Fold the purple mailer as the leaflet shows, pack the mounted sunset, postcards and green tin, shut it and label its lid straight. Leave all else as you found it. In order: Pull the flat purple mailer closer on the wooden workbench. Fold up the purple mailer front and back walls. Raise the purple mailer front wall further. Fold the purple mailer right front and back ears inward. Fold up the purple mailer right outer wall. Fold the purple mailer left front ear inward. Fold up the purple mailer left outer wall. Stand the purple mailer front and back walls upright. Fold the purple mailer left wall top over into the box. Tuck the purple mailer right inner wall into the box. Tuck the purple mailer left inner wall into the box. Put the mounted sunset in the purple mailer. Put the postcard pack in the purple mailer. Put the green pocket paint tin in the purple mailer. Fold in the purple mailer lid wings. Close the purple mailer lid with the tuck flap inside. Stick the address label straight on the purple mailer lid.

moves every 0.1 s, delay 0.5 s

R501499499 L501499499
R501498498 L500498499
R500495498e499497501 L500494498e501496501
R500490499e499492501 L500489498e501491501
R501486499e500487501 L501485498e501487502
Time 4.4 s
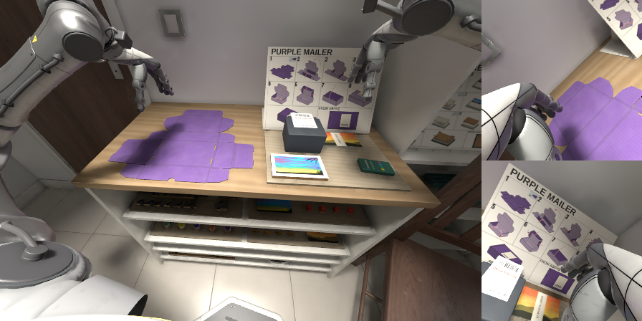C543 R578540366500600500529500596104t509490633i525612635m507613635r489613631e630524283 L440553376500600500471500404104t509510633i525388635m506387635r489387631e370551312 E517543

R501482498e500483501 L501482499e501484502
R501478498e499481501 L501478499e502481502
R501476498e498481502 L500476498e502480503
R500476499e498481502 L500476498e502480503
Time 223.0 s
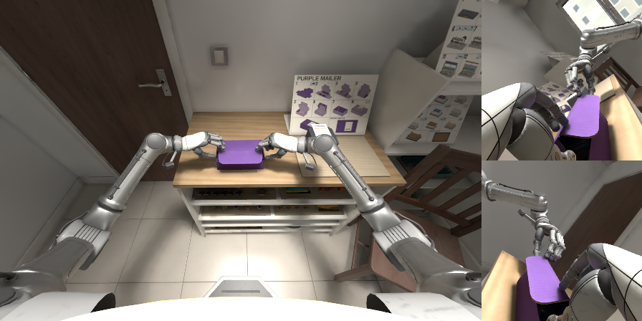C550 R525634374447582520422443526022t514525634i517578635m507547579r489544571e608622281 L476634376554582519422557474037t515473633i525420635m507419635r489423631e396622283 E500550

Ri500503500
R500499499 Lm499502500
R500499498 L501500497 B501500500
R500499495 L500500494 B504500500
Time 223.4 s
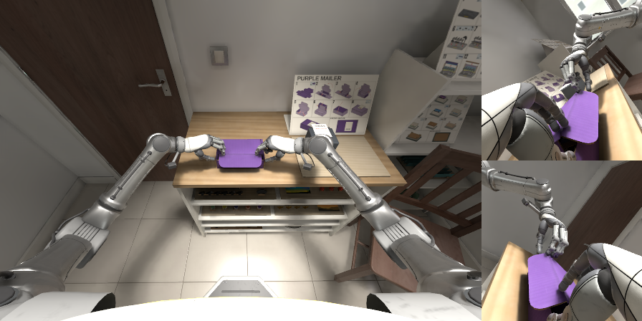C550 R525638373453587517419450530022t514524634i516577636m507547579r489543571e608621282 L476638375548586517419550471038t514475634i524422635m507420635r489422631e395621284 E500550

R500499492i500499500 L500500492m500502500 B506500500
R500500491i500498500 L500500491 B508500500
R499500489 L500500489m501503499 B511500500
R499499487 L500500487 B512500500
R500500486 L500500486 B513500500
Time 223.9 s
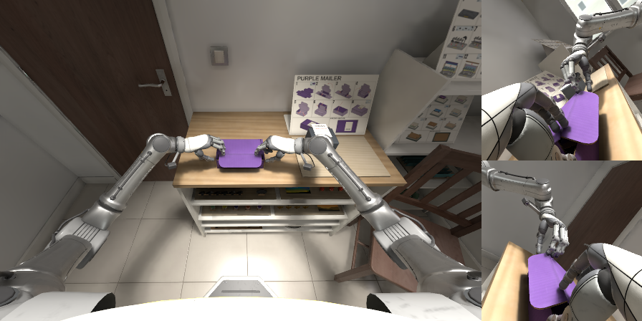C550 R525638372453586517419450530025t514523634i516581636m507547580r489544571e609621282 L476638375548586517419551471040t514477634i524422635m506420636r489421631e395621283 E500550

R500499484 L500499485 B515500500
R500499484 L500499484 B515500500
R500500485 L500500484 B515500500
R500499484 L501500484 B515500500
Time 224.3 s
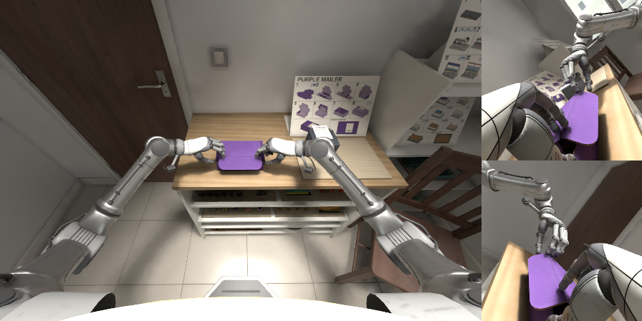C550 R525638369453586517419450530024t514523634i516579636m507547580r489544571e610622279 L476638371548586517419551471040t514477634i524422635m506421636r489421631e393622281 E500550

R500499485 L500500485 B514500500
R500499486 L500500486 B513500500
R500499488 L500500488 B512500500
R500500490 L500499490m499500500 B510500500
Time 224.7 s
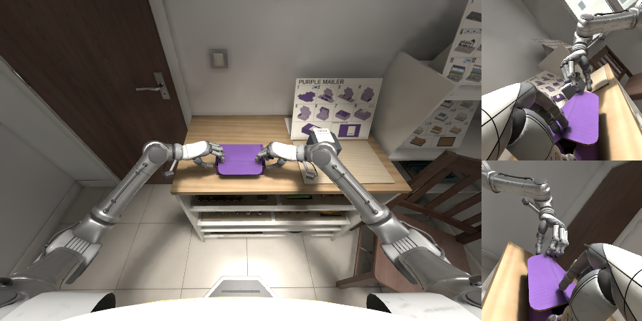C550 R525638363453587517419450530024t514523634i516579636m507547580r489544571e612623274 L476638365548586517419551470039t514477634i524422635m507422635r489421631e391623275 E500550

R499499492 L500499491 B508500500
R499499493 L500500493 B505500500
Lm500500501 B503500500
L501499498
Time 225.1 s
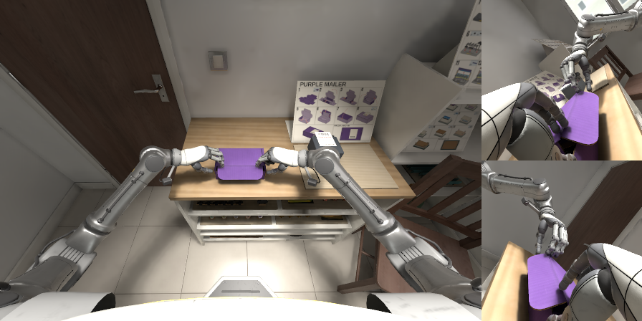C550 R525638356453587517419450530024t514523634i516579636m507547580r489544571e614624269 L476638358548586517419551471039t514477634i524422635m507422635r489421631e389625270 E500550

R501499499
Lm501500500
Lm501499500
hold
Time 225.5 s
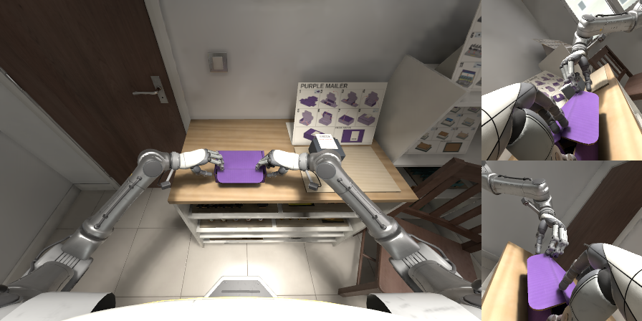C550 R525638353453586517419450530024t514523634i516579636m507547580r489544571e614625266 L476638355548586517419551470039t514477634i524422635m506422635r489421631e389625267 E500550

hold
R500486505 L501482512
R500474512 L501466525500500501500t500501500i500498501m500499500r500499500
R500476520 L502467527498496504500m500498500r500498500
